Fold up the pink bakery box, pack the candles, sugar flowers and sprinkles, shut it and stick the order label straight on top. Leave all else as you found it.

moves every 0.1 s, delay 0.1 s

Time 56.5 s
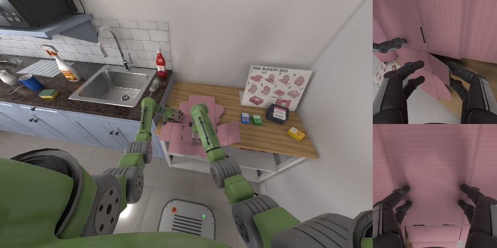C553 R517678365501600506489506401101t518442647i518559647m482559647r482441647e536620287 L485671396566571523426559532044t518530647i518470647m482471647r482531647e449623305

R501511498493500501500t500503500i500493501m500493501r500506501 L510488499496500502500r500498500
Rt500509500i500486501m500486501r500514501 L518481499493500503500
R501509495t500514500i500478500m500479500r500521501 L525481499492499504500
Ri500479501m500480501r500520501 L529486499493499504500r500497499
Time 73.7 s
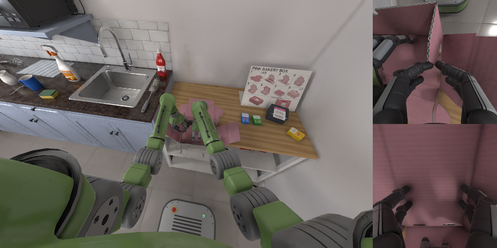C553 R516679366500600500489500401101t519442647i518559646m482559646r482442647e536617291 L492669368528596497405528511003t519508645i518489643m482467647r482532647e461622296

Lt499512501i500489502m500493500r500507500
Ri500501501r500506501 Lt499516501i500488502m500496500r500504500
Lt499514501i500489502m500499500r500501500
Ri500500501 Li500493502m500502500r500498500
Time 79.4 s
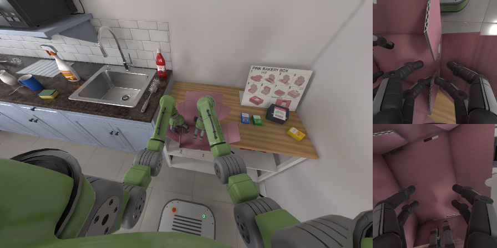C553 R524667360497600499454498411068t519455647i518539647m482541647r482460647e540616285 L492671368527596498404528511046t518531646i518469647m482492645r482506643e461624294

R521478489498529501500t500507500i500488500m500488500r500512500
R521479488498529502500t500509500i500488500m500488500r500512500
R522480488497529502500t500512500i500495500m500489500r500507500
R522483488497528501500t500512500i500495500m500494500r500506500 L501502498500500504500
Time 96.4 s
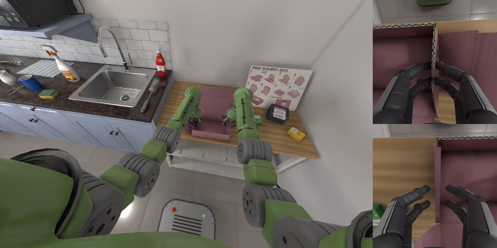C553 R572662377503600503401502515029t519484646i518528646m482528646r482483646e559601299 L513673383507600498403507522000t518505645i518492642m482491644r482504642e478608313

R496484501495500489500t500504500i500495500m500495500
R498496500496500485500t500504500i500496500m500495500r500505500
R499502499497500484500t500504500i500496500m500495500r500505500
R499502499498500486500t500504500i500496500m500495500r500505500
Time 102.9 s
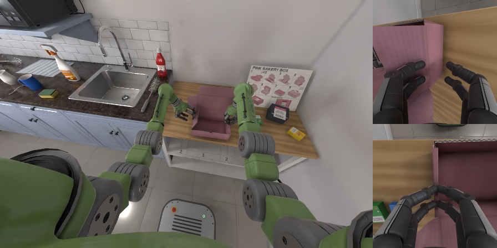C553 R572661378501600502401501515000t519499645i518510645m482510645r482496646e560598301 L506661388555583500418554519039t518529646i518475645m482473646r482530646e462613312

Rt500515491i500477488m500476487r500527484 L514513497500500502500i500492503m500494501
Ri500476487m500475486r500528483 L511516498500499505500i500489503
Rt500516490i500475486m500474485r500529482 L508517498501498508500i500488504m500499500
Rt500517489i500474485m500473484r500530481 L504516498502498511500i500493502m500501500
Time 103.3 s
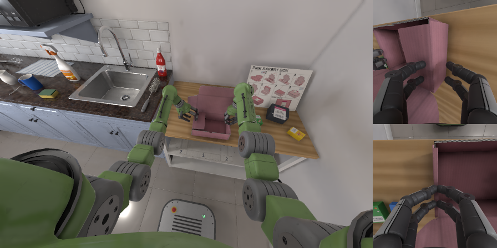C553 R572661379501600502401501515000t519499645i518510645m482510645r482496646e560598301 L511664388552585500416551519045t518529646i518469647m482468647r482530646e464613312

Rt500518489i500473484m500472483r500531480 L503515498503498515500
Ri500472483m500470482r500532479 L503516498503498517500i500501500
Rt500519488i500471483m500469481r500533478 L502513498502499513500i500503500m500502500
Rt500520487i500470482m500468480r500534477 Li500505500
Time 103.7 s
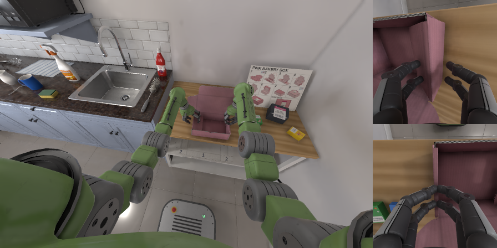C553 R572661379501600502401501515000t519499645i518510645m482510645r482496646e560598301 L512670388534594505407532518050t518529646i518463648m482468647r482530646e469614310

Ri500469481r500535476 Li500506499m500504499
Rt500521486i500468480m500466478r500536475 Li500507499
Rt500522485i500467479m500466477r500537474 Li500507499m500504500
Rt500523484i500466477m500465476r500537472 L498502499i500507499
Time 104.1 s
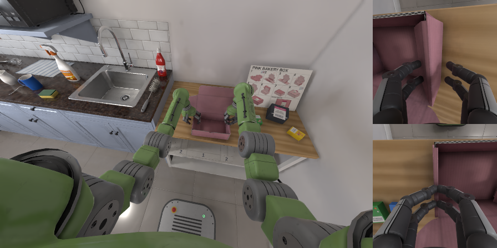C553 R572661379501600502401501515000t519499645i518510645m482510645r482496646e560598301 L512670388533594505407531518047t518529646i518466647m482469646r482530646e470614310

Ri500465477m500464475r500538471 Li500507499
Rt500524483i500464476m500463474r500539470 L498503499500500502500t500497500i500502499m500501500r500497500
Rt500525483i500463475m500462473r500540469 L499505499501499507500t500496500i500501499m500499500r500495500
Rt500526482i500462474m500461472r500541468 L500507499501498512500t500496500
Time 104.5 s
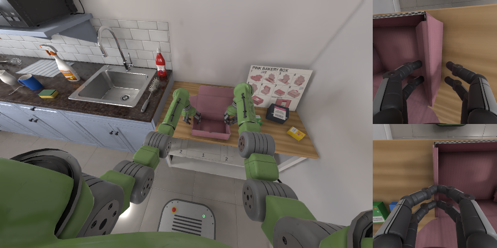C553 R572661379501600502401501515000t519499645i518510645m482510645r482496646e560598301 L512671387531595506406529518045t518528646i518467647m482469647r482528646e471614310

Rt500526481i500462473m500460471r500542467 L501509499502498515500t500496500i500501500r500496500
Rt500527480i500461471m500459469r500542465 L501509499502499515500t500496500i500500501r500496500
Ri500460470r500543464 L501507499502499512500t500496500i500500501r500496500
Rt500528479i500459469m500458467r500543463 L500505499501499509500t500496500i500501500r500496500
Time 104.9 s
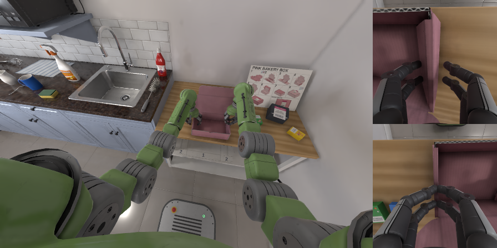C553 R572661379501600502401501515000t519499645i518510645m482510645r482496646e560598301 L512674387512599509402511517042t518523646i518465647m482468647r482523646e476612310

L500504499501499508500t500496500i500501499m500501500r500496500
L500503499501499507500t500496500r500496500
L500502500t500496500r500496500
L499501500t500496500r500496500
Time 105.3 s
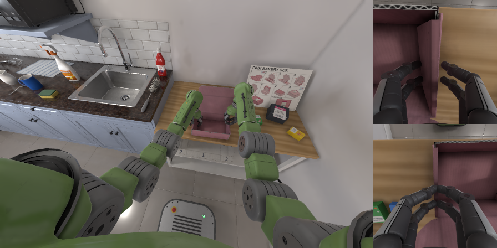C553 R572661379501600502401501515000t519499645i518510645m482510645r482496646e560598301 L512675387502599510401500515036t518518646i518466646m482468647r482519646e479611310

Lt500496500r500496500
L499501500t500496500m500501500r500496500
Lt500496500i500500501r500496500
Lt500496500r500496500
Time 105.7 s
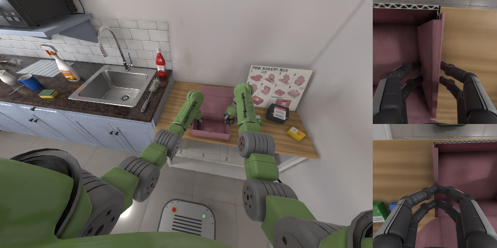C553 R572661379501600502401501515000t519499645i518510645m482510645r482496646e560598301 L512675387502599510401500515032t518513646i518465646m482467647r482514646e479611310

L499501500t500501500r500496500
Lr500495500
Lt500497499i500505499m500505499r500497499
Lt500483493i500526493m500525493r500478489
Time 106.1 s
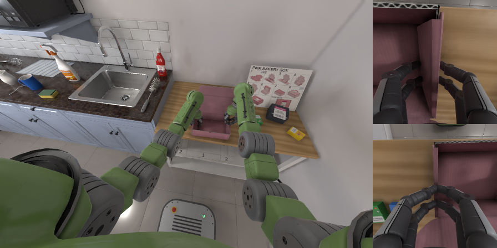C553 R572661379501600502401501515000t519499645i518510645m482510645r482496646e560598301 L512675387502599510401500515032t518513646i518465647m482467647r482511647e479611310

L500501500t500472484i500543482m500542482r500463474
Lt500469479i500547476m500547475r500457466
Li500541479m500542478
Lt501476484i500527487m500530485r500465473
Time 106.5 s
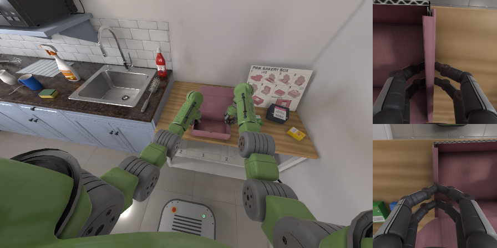C553 R573661378501600502401501515000t519499645i518510645m482509645r482496646e560598301 L511676387501599510401500515003t518503642i518484642m482484642r482503642e479611310

hold
Lm500530484
Lt500477484i500527486
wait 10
L505500499t500482489i500521491m500524489r500472481
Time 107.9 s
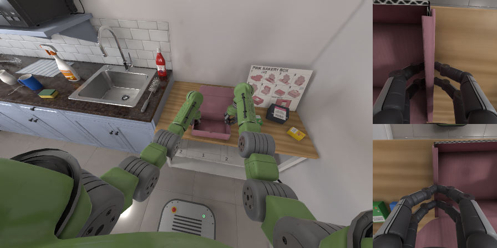C553 R572661378501600502401501515000t519499645i518510645m482510645r482496646e560598301 L511676387501599510401499515003t518503642i518484642m482484642r482503643e479611310

L504501499t500493497i500508498m500509497r500490495
Lt500501500i500499500m500500501r500500501
L504499499t500501500m500499500r500501500
L504499499t500501499i500498500m500498500r500501499
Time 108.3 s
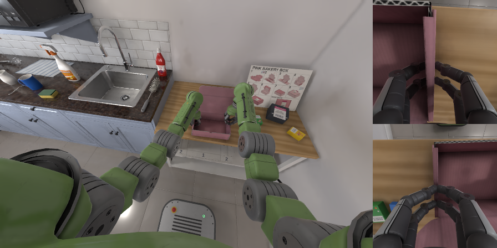C553 R572661379501600502401501515000t519499645i518510645m482510645r482496646e560598301 L511676387501599510401500515007t518506644i518483643m482483643r482506644e479611310

L503498499t500501499i500498500m500498500r500500499
Lt500506500i500494501m500494501r500506500
Lt500513501i500493502m500493502r500513501
Lt500515503i500493503r500516502
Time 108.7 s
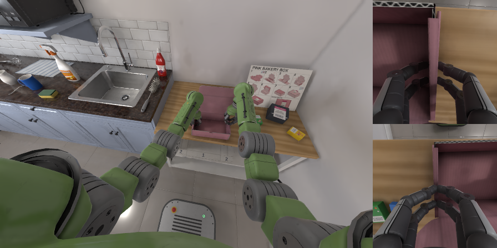C553 R572661378501600502401501515000t519499645i518510645m482510645r482496646e560598301 L512676387502599510401500515019t518513644i518478644m482478644r482512644e479611310

Lt500510502i500496502m500497502r500511502
Lt500503502i500500502r500505502
Li500502501m500501501r500500501
L499500500i500503500m500502500
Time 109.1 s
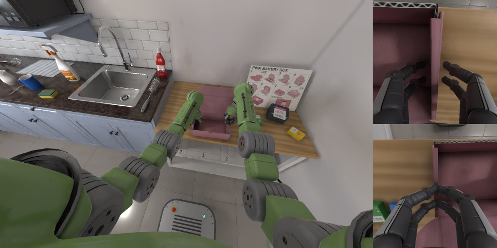C553 R572661378501600502401501515000t519499645i518510645m482510645r482496646e560598301 L512675387502599510401500515031t518522647i518475646m482475646r482523647e479611310

L498500500i500502500m500502500
hold
hold
hold
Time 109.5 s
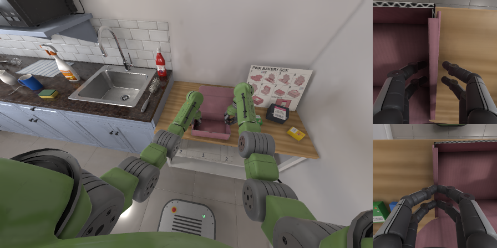C553 R572661378501600502401501515000t519499645i518510645m482510645r482496646e560598301 L511676387502599510401500515029t518522647i518477646m482477646r482522647e479611310

L500476499496501501500t500494500i500504501m500504501r500495500
L501454499493501502500
L501451500493501504500t500494500i500505500m500504500r500494500
L500466497494501507500t500494500i500506500m500506500r500494500
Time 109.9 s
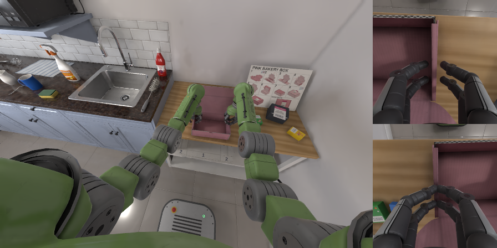C553 R572661378501600502401501515000t519499645i518510645m482510645r482496646e560598301 L512662386499600504401498516020t518516647i518481647m482480647r482518647e481603314

L500481497498500511500t500494500i500506500m500506500r500494500
L500494497501500515500t500494500i500506500m500505500r500494500
L500502496502500517500t500494500i500506500m500506500r500494500
L499503497502500515500t500494500i500506500m500506500r500494500
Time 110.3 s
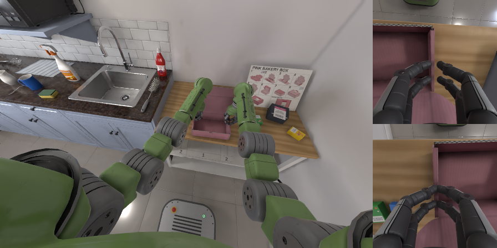C553 R572661378501600502401501515000t519499645i518510645m482510645r482496646e560598301 L511658385480598503404479517006t518509647i518487647m482487647r482511647e487596315

L499503498502500510500t500495500i500506500m500505500r500494500
L499504499i500506500m500506500r500495500
L499505499i500506500m500506500
L499504500t500491496i500514494m500512495r500487494
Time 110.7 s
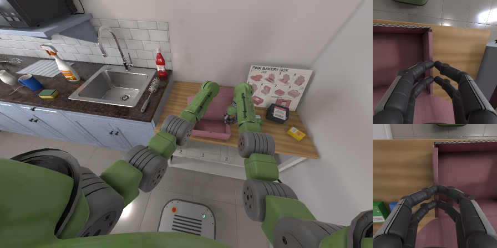C553 R572661378501600502401501515000t519499645i518510645m482510645r482496646e560598301 L511659385471596505406470516000t518506648i518492648m482492647r482506648e490595315

L500506499m500512494
L499508499t500496498i500504498m500503498r500495498
L500509499t500497498i500503498
L500512499m500502499r500495498
